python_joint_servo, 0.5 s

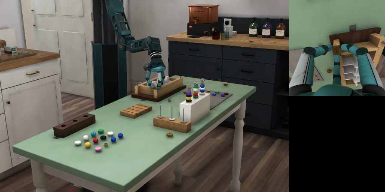R joints -23 24 81 -13 -67 -160, 548 194 81, -1 -1 -100, -100 -7 1, 26, tips 0 -23 152, 19 11 153, -17 10 152. Torso joints 762. Base. Camera 2440 -278 644, -93 20 -30, 21 98 -2
arm.servo_j([-0.405, 0.424, 1.412, -0.219, -1.176, -2.789])
arm.gripper.move(0.026)
arm.move_thumb(0.000, -0.023, 0.152)
arm.move_index(0.019, 0.011, 0.153)
arm.move_middle(-0.017, 0.010, 0.152)
torso.move(0.762)
base.move(0.000, 0.000, 0.000)

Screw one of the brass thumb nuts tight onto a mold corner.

arm.servo_j([-0.493, 0.584, 1.132, -0.663, -1.551, -1.816])
arm.gripper.move(0.006)
arm.move_thumb(0.000, -0.009, 0.146)
arm.move_index(0.003, 0.001, 0.143)
arm.move_middle(-0.002, 0.001, 0.143)
